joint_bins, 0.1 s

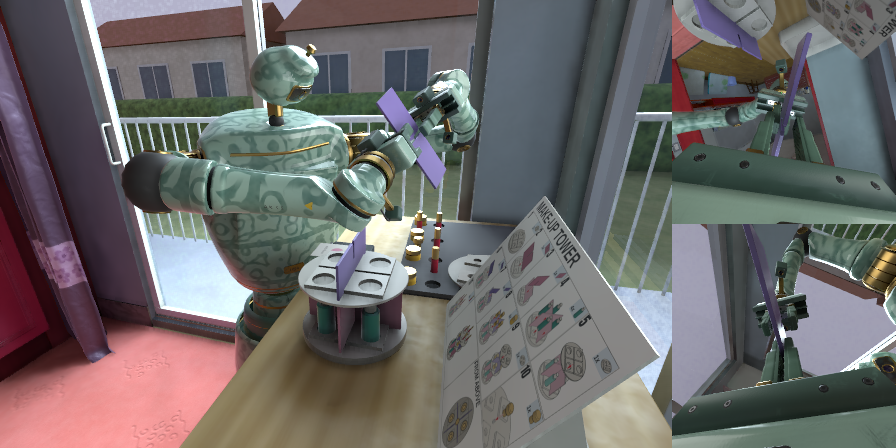R joints 117 14 -103 79 20 74 19, 473 118 382, -47 81 34, -83 -29 -47, 4. L joints 111 74 -61 129 128 -54 -15, 463 158 377, 47 -81 -34, 83 29 47, 27. Torso joints 204. Base. Camera 991 -301 469, -82 43 -37, 48 88 -4

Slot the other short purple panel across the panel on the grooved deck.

127 130 128 127 125 131 128 0 128 132 130 128 135 126 124 63 128 128 128 128
